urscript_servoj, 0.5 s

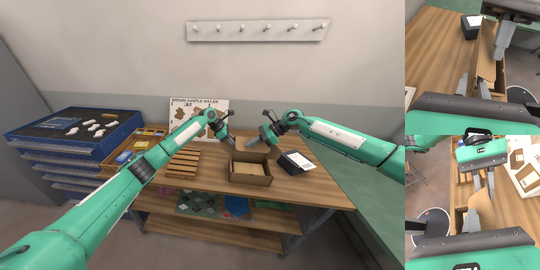R joints 88 42 -88 83 -55 63 -58, 677 -129 191, 0 71 -70, 100 0 0, 0. L joints 66 9 -49 67 84 -78 135, 721 -69 161, 1 -70 -71, -100 -2 0, 22. Torso joints 633. Base. Camera 144 12 593, 82 13 -56, 15 -99 0
servoj([1.5394, 0.7380, -1.5282, 1.4557, -0.9537, 1.0934, -1.0090]) # right
rq_move(255) # right
servoj([1.1583, 0.1628, -0.8613, 1.1613, 1.4607, -1.3633, 2.3590]) # left
rq_move(203) # left
set_torso([0.633])
set_base([0.000, 0.000, 0.0000])

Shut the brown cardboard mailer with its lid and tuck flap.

servoj([1.5371, 0.7353, -1.5302, 1.4503, -0.9548, 1.0950, -1.0118]) # right
servoj([1.1902, 0.2270, -0.8260, 1.2036, 1.5035, -1.4292, 2.3686]) # left
set_torso([0.634])
set_base([0.000, 0.000, 0.0001])
